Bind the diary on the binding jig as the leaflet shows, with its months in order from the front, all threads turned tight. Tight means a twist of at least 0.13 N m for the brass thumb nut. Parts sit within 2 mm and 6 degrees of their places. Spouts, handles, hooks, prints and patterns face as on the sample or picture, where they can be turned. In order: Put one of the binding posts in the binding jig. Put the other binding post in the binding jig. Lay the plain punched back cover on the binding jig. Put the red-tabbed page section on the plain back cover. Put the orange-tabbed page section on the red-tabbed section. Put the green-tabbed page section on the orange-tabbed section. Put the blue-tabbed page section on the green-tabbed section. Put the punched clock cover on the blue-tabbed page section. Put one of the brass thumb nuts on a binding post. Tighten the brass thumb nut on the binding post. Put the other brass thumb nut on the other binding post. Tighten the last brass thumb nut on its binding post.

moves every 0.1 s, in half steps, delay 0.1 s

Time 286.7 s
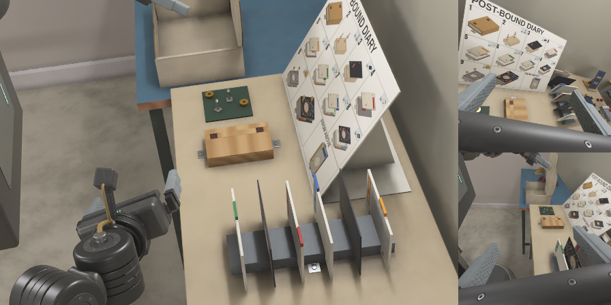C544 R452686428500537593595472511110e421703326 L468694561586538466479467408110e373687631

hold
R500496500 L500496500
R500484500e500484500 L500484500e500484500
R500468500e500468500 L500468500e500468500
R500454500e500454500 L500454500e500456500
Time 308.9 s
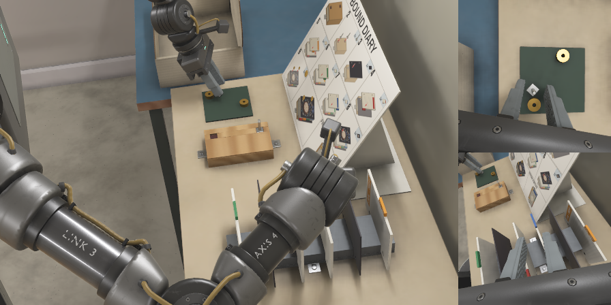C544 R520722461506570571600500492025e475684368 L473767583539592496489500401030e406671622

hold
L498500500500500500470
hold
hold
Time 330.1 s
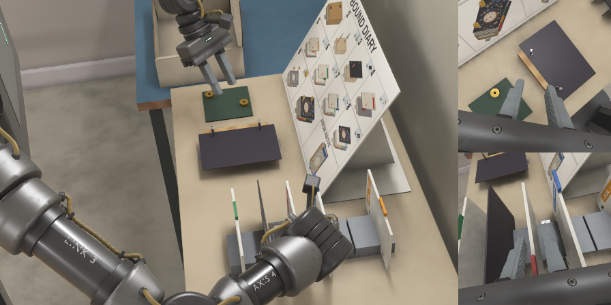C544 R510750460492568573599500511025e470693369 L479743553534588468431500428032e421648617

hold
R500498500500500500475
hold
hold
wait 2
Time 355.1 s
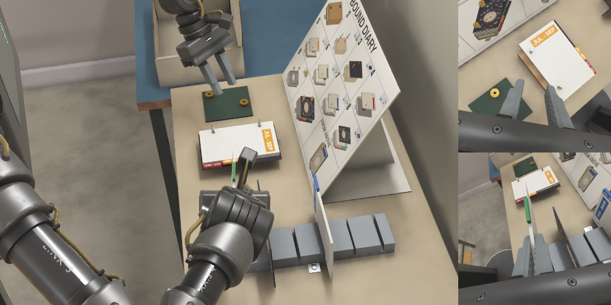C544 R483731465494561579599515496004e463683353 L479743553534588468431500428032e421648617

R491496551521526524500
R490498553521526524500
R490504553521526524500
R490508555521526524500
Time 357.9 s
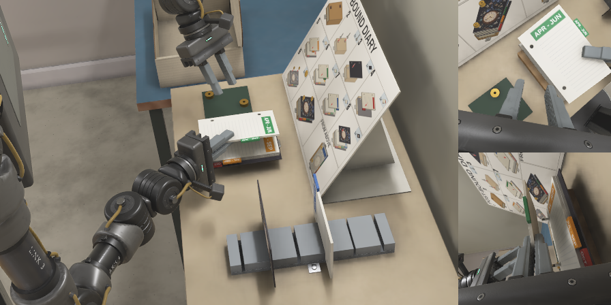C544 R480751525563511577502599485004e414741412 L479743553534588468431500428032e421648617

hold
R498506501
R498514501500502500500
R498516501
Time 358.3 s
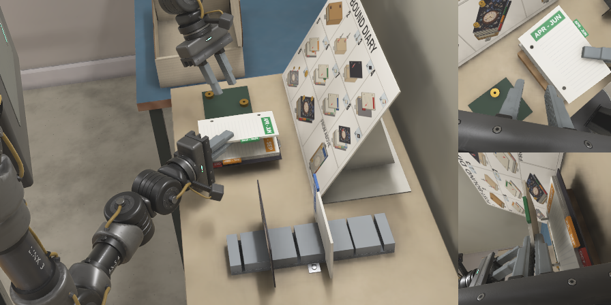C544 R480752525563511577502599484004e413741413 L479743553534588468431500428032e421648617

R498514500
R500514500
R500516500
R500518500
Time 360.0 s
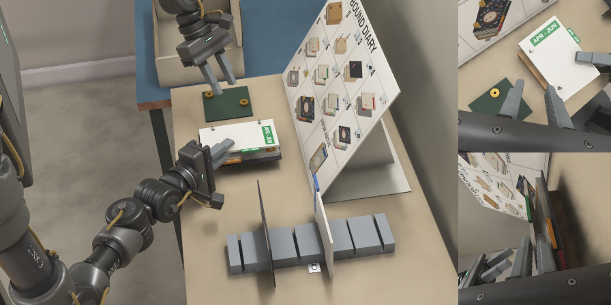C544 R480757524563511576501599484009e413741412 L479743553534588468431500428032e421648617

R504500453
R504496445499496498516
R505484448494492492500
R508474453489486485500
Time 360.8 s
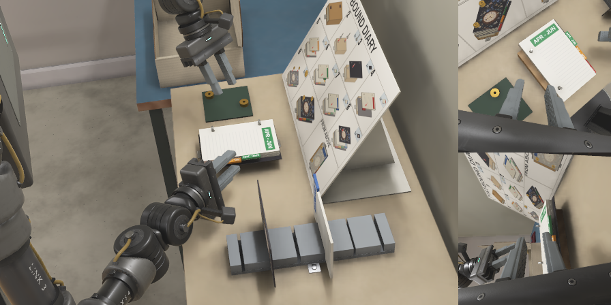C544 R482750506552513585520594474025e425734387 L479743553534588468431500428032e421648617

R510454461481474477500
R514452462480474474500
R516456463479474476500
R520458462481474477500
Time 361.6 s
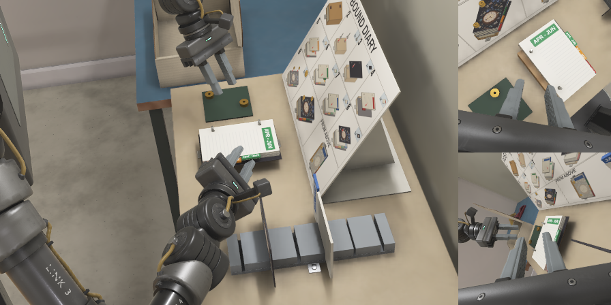C544 R489733490525524594560572465025e451710365 L479743553534588468431500428032e421648617

R534484463481474477500
R538492464481474477500
R541496463481474477500
R542498463479474476500
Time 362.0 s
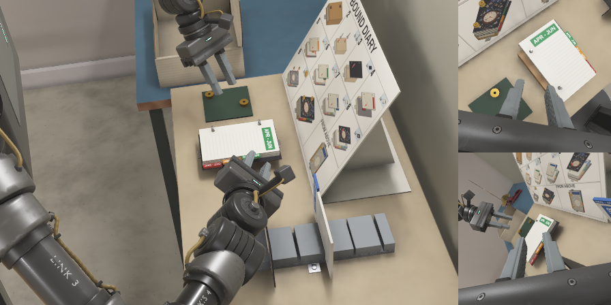C544 R495731484515532593575558468025e458702363 L479743553534588468431500428032e421648617

R542502463479474476500
R544506464479474476500
R546508464479474476500
R544508466479474476500
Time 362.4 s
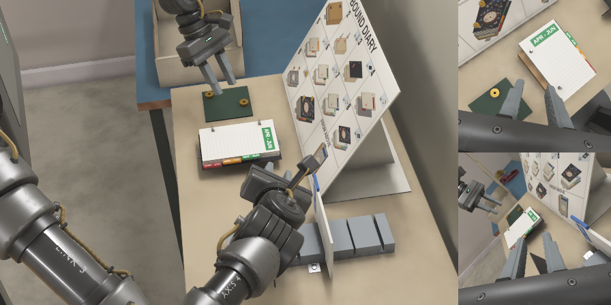C544 R506731475503545589590538478025e468690363 L479743553534588468431500428032e421648617

R544508466479474476500
R542510465479474476500
R540512467479474476500
R537512470479474476500
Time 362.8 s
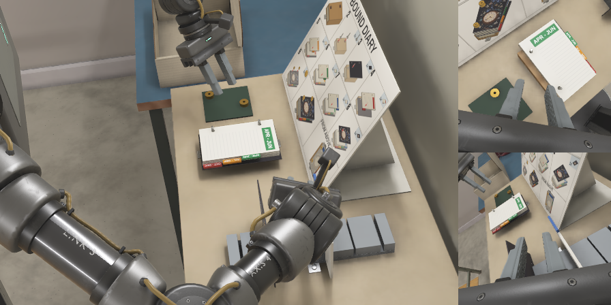C544 R514733468496557582598520491025e475682367 L479743553534588468431500428032e421648617

R536514472479474476500
R531514475481476479500
R526514478486480482500
R516510486491488487500
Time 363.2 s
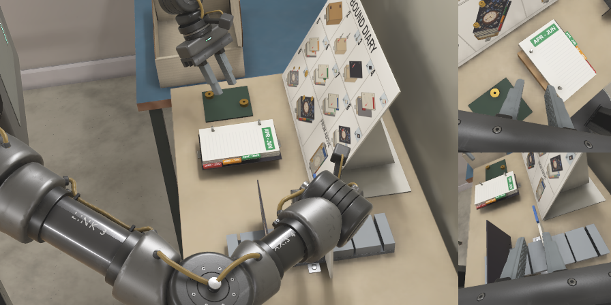C544 R521736463493567574600505505025e480677371 L479743553534588468431500428032e421648617

R508504492
hold
hold
hold
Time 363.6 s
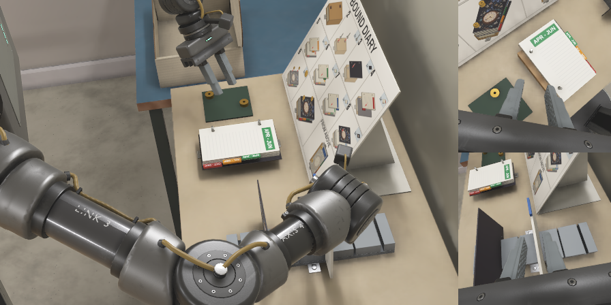C544 R523737461493571571599500510025e481675373 L479743553534588468431500428032e421648617

hold
R500518502
R498536500
R498548500
R500548500
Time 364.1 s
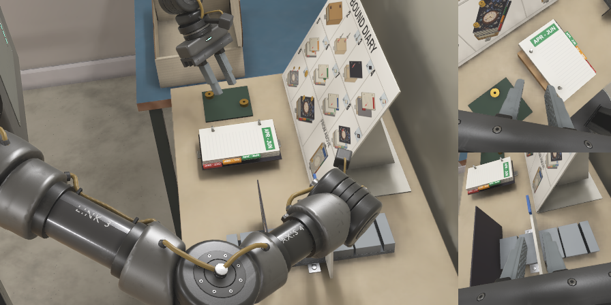C544 R523740461493571570599500510025e481676374 L479743553534588468431500428032e421648617

R500542500
R498530500
R500518500
R500510500
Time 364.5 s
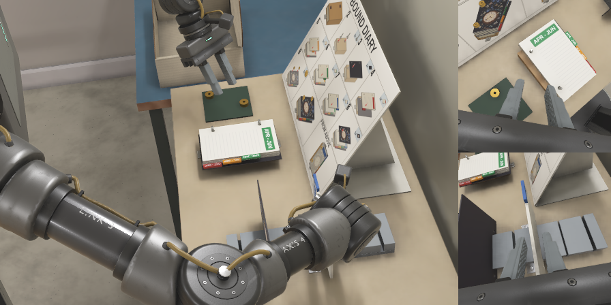C544 R523749461493570571599500510025e480680376 L479743553534588468431500428032e421648617

hold
hold
R500500500500500500475
hold
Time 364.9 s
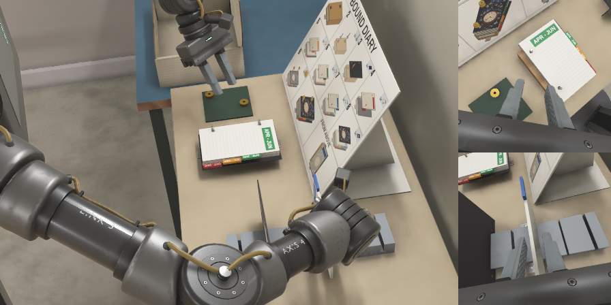C544 R523750461493570571599500510025e480681376 L479743553534588468431500428032e421648617

hold
hold
hold
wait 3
R500488500
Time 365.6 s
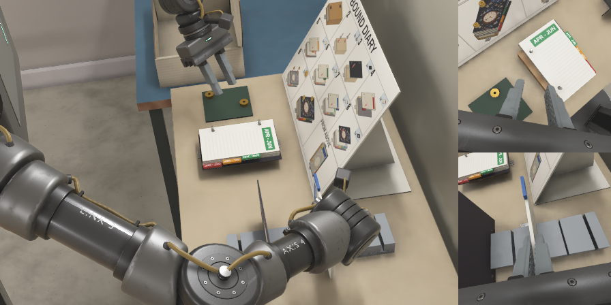C544 R523750461493570571599500510004e480681376 L479743553534588468431500428032e421648617

R500470500
R500442500
R498422501
R492414506503504505500
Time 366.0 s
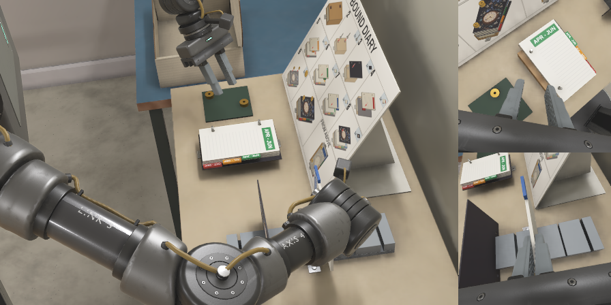C544 R523740462493571570599500510004e481676374 L479743553534588468431500428032e421648617

R484420514510510511500
R475432525514518518500
R471440532519522521500
R467448539521524524500
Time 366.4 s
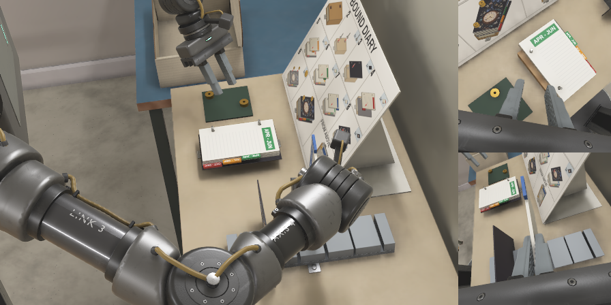C544 R519727465494565575600508501004e480674370 L479743553534588468431500428032e421648617

R465454540521526524500
R461460546521526524500
R460468550521526524500
R460476552521524524500
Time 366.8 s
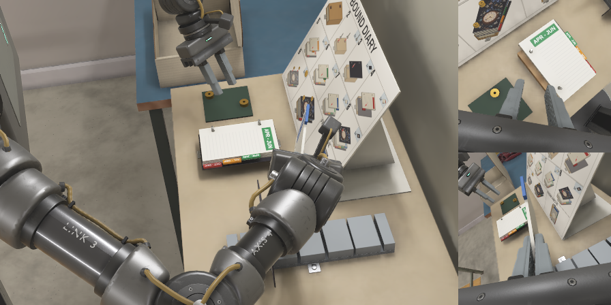C544 R511718475499552586595528484004e474681365 L479743553534588468431500428032e421648617

R458484551521524524500
R457494553521526524500
R457504553521526524500
R457514555521526524500
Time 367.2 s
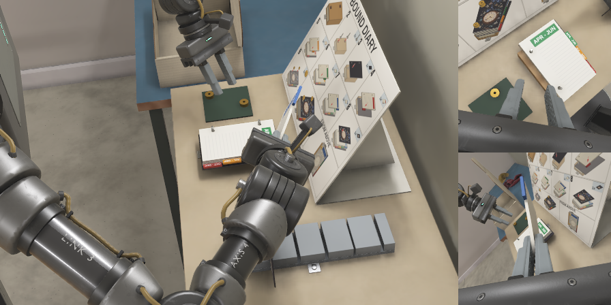C544 R504716484506541591586544474004e471688366 L479743553534588468431500428032e421648617

R459520554521526524500
R459528554521526524500
R459532554521526524500
R459536554519526523500
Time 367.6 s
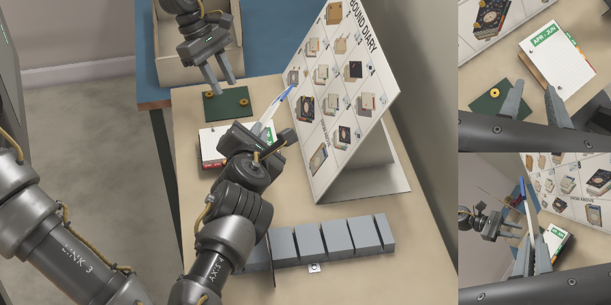C544 R495720495517530594572562467004e464701370 L479743553534588468431500428032e421648617

R461538554519526523500
R462540552521526524500
R462540550521526524500e433574551
R465542549521526524500e428570556
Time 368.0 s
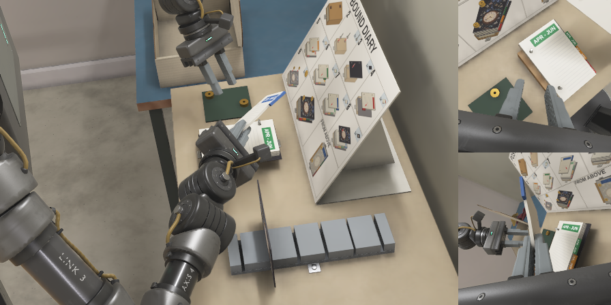C544 R487729507531520593551579466004e449721381 L479743553534588468431500428032e421648617

R467542549519526523500e420568562
R469544548519526523500
R472542544519526523500
R475542541521526524500
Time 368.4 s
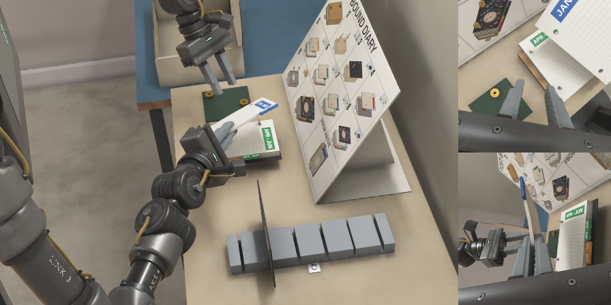C544 R481737516543515589533589469004e437731391 L479743553534588468431500428032e421648617

R480540536521526524500
R488540532521526524500
R495538526519526523500
R508536517515522520500
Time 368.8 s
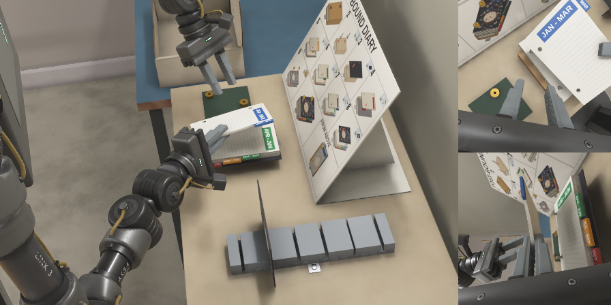C544 R478746524558511581510597479004e417740407 L479743553534588468431500428032e421648617

R516532508512516516500
R514520502506508508500
hold
hold
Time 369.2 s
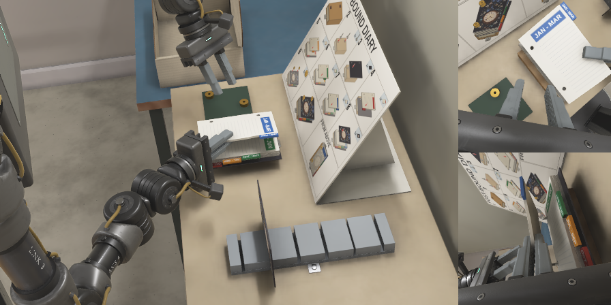C544 R480751525563511577502599484004e414741412 L479743553534588468431500428032e421648617

R500498500500500500500
hold
R500500500
R500506502
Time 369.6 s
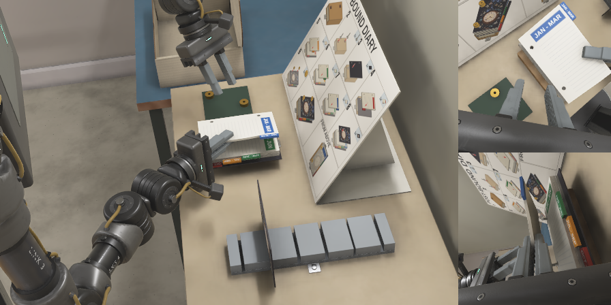C544 R480751525563511577502599484004e414741412 L479743553534588468431500428032e421648617

R498510501500502500500
R498512501
R498514500
R500520500
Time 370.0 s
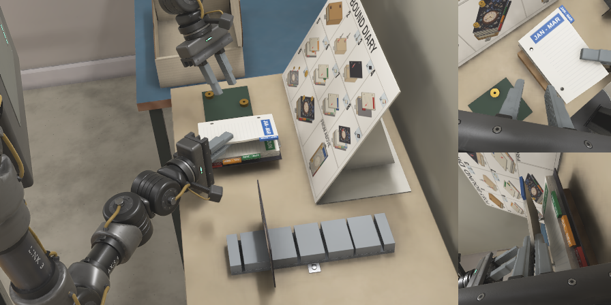C544 R480753525563511576502599484004e413741413 L479743553534588468431500428032e421648617

R500516500
R500510498
hold
R500500500
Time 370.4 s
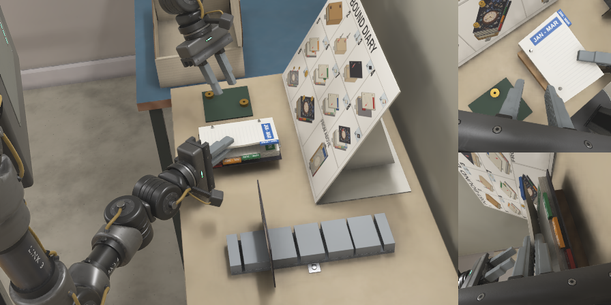C544 R480755525563511576502599484004e413741413 L479743553534588468431500428032e421648617

hold
R500498500500500500510
R500500500500500500505
hold
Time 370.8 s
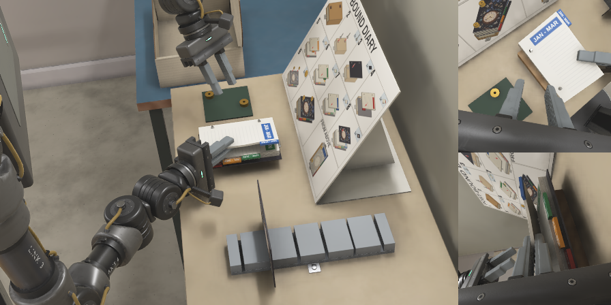C544 R480755525563511576501599484009e413741413 L479743553534588468431500428032e421648617

hold
hold
hold
R500498498
R501498488
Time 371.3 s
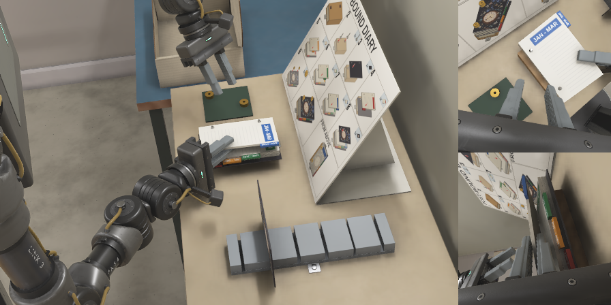C544 R480755525563511576501599484009e413741413 L479743553534588468431500428032e421648617

R501500473
R503500457
R503500447500498498516
R503494447497494495500
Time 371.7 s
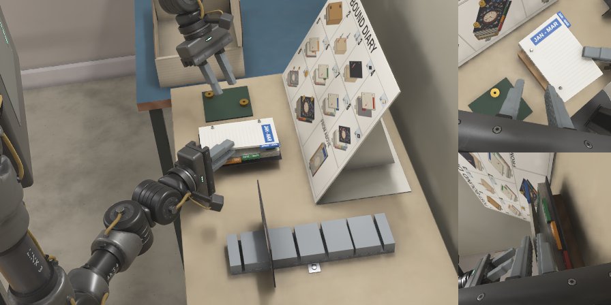C544 R480755520564512576501599484009e413741409 L479743553534588468431500428032e421648617

R502490451492488490500
R504484453486482484500
R503482457483476479500
R503478457481474477500
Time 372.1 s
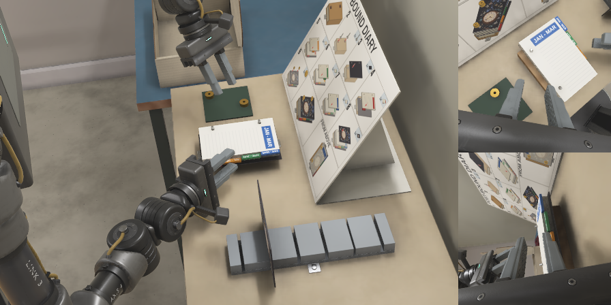C544 R481753509557512581511597478025e420737392 L479743553534588468431500428032e421648617

R503476457482474475500
R502476459481474477500
R502474461481472477500
R502474461479472476500
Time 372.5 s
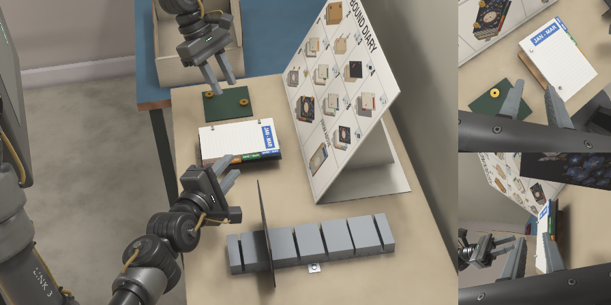C544 R481749502546514588530591470025e428731382 L479743553534588468431500428032e421648617

R504474460479474476500
R504474460481474477500
R504476462481474477500
R506476460481472477500
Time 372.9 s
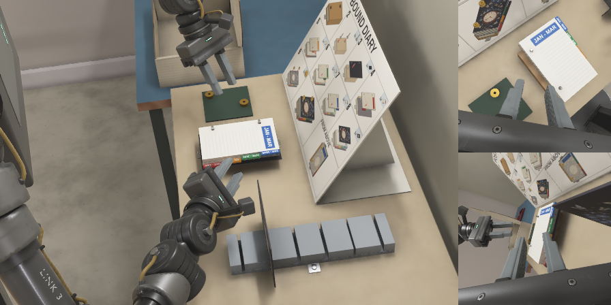C544 R482743493530521593552578465025e442718368 L479743553534588468431500428032e421648617

R506476460481472477500
R510478459481472477500
R510480461481474477500
R512482462481474477500
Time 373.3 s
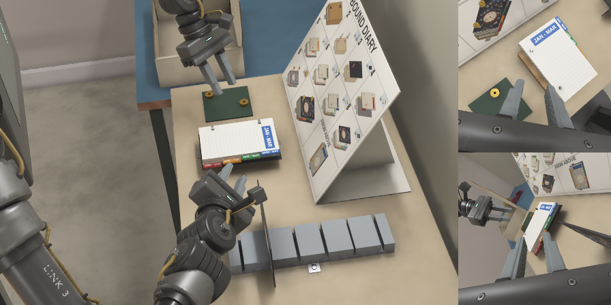C544 R484739484516530594571563468025e451706360 L479743553534588468431500428032e421648617

R512484462479474476500
R516484461479474476500
R516486461481474477500
R518490461481474477500
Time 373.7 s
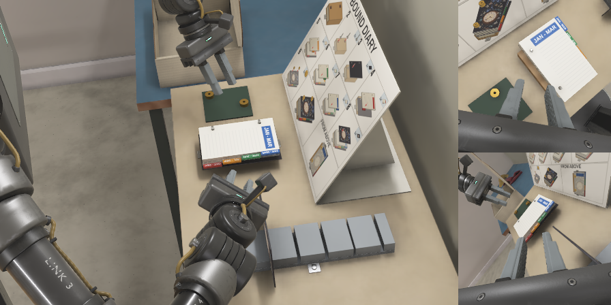C544 R487735477506541591585545474025e457696356 L479743553534588468431500428032e421648617

R520492462479474476500
R520494464479474478500
R522496464481472479500
R522500464481474477500
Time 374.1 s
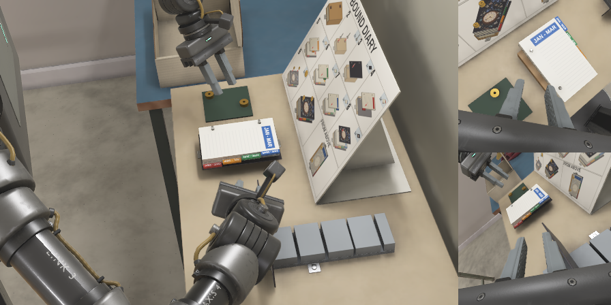C544 R491734469497553585595528486025e463687356 L479743553534588468431500428032e421648617

R521500466481474477500
R521502468479474476500
R520502470479474476500
R519502476482478481500
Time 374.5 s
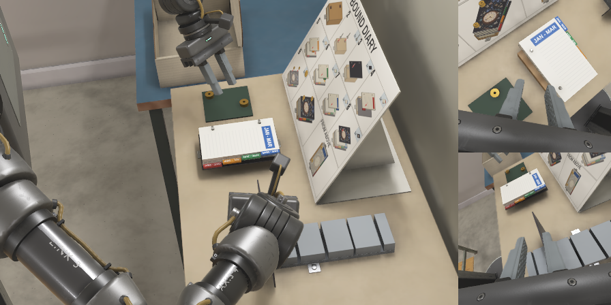C544 R495734462492564576599511501025e468681357 L479743553534588468431500428032e421648617

R513502481487484486500
R507500489494490492500
hold
hold
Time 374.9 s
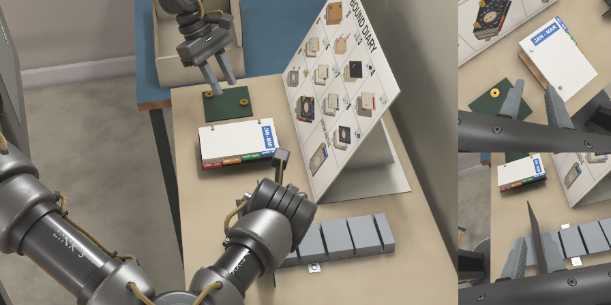C544 R497734459491570570599502511025e470678358 L479743553534588468431500428032e421648617

R500500500
hold
R500510500
R498526500
R496542499
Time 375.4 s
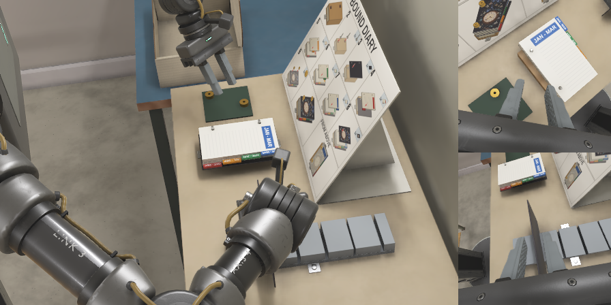C544 R497736459490570570599502511025e470679359 L479743553534588468431500428032e421648617

R498548500
R500546500
R500536500
R498524500
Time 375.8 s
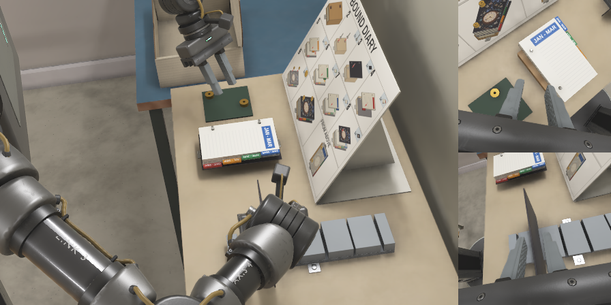C544 R497745459490570570599503511025e469683360 L479743553534588468431500428032e421648617

R498514500
R500506500
R500502500
hold
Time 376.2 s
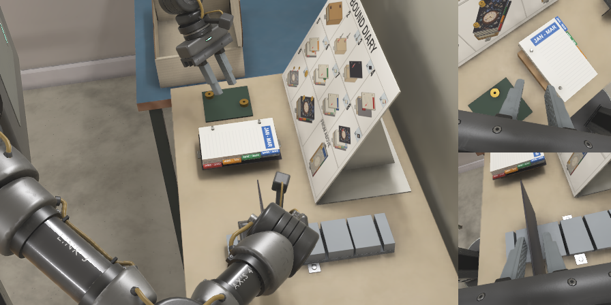C544 R497747459491570570599503511025e469684360 L479743553534588468431500428032e421648617

R500500500498500500475
hold
R500500502500500500500
hold
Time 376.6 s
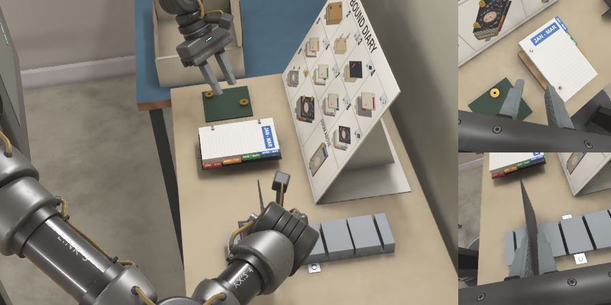C544 R497747459491571570599502511003e469684360 L479743553534588468431500428032e421648617

R500500500
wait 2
R500488500
R498470500
R498442500
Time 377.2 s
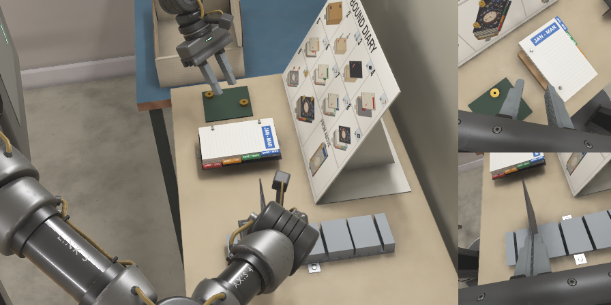C544 R497745459491571570599503511001e469683360 L479743553534588468431500428032e421648617

R498424501
R496428509505506505500
R493444521510512511500
R488464530514518518500
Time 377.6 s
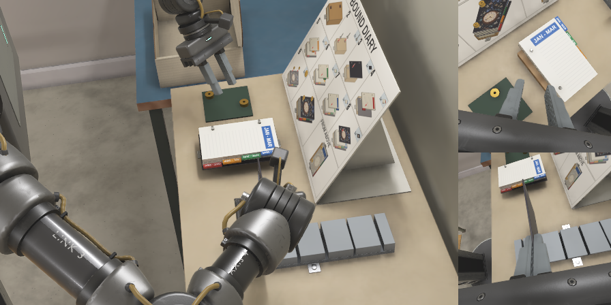C544 R496732460491569572600505507001e470679358 L479743553534588468431500428032e421648617

R487474536517522521500
R485484542519526523500
R484492545521526524500
R481500549521526524500e484534504
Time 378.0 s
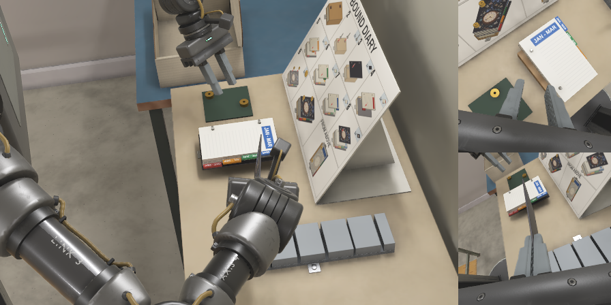C544 R494728467494559580598519494001e468682358 L479743553534588468431500428032e421648617

R481504551519526523500
R481506551519526523500
R481510551519526521500
R480512553519526521500
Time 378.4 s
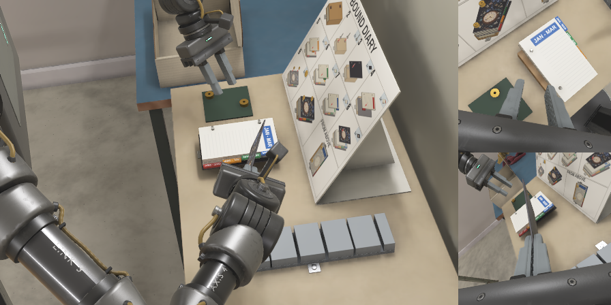C544 R490729478500548588591537480001e465689359 L479743553534588468431500428032e421648617

R481514551519526523500
R480514553521526524500
R482516553521528524500
R483516551519526521500
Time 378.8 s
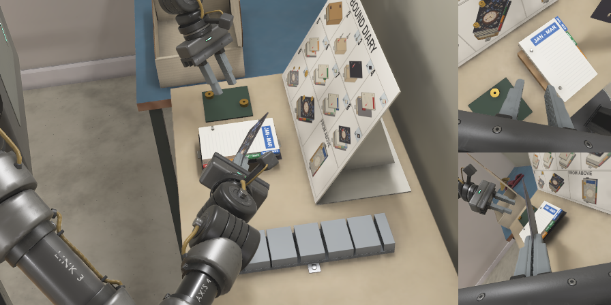C544 R486732488510536593579554470001e459701364 L479743553534588468431500428032e421648617

R481518551519526521500
R481518551519526523500
R483518551519526523500
R485518550519528523500
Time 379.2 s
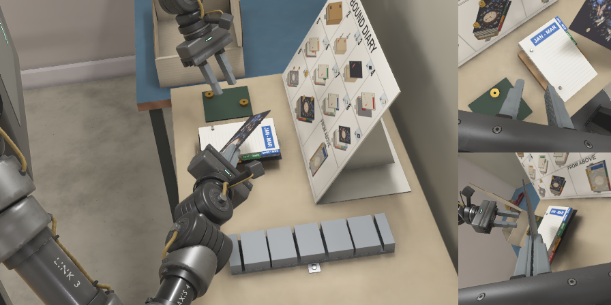C544 R482736500523525594560572466001e449717374 L479743553534588468431500428032e421648617

R483520549519528523500
R483520549519526523500
R486520548519526521500
R487522544519526523500
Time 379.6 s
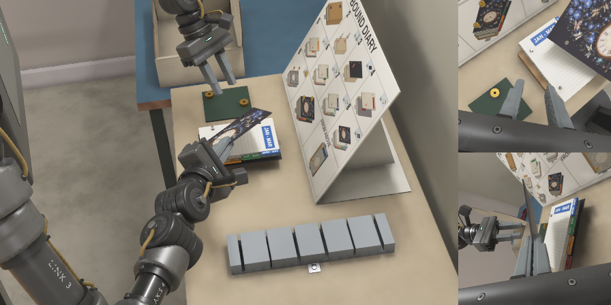C544 R479740510537518591541585466001e437729385 L479743553534588468431500428032e421648617

R489524543519528523500
R492524539519528523500
R495524536519526523500
R500524531519526523500
